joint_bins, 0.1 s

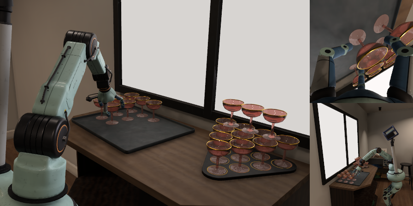R joints -40 40 76 -15 28 14, 540 461 89, 40 29 -87, 70 51 50, 95, tips 0 -32 147, 58 34 147, -58 33 147. Torso joints 254. Base. Camera -383 -818 581, 67 69 -28, 72 -70 2

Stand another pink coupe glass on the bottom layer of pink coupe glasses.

128 128 128 128 128 128 171 128 128 128 128 128 128 128 128 128 128 128 128 128
